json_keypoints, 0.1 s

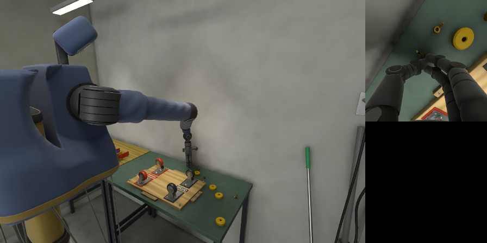R 923 -1 43, -1 -7 -100, -78 -63 5, 0, tips 0 -8 175, 15 8 177, -15 3 176. Base. Camera -248 -880 826, 75 61 -26, 63 -78 -1
{"arm": {"points": [924.3, 7.8, 162.9, 931.0, 5.2, 42.7, 915.5, -7.4, 43.8], "thumb": [0.0, -8.5, 175.5], "index": [15.2, 7.6, 177.3], "middle": [-15.2, 3.1, 176.4]}, "base": [0.0, 0.0, 0.000]}

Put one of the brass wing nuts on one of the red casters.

{"arm": {"points": [922.4, 7.3, 173.7, 930.2, 5.8, 53.5, 914.8, -6.8, 54.3], "thumb": [0.0, 0.8, 171.2], "index": [15.2, -0.8, 173.6], "middle": [-15.2, -2.4, 173.8]}}
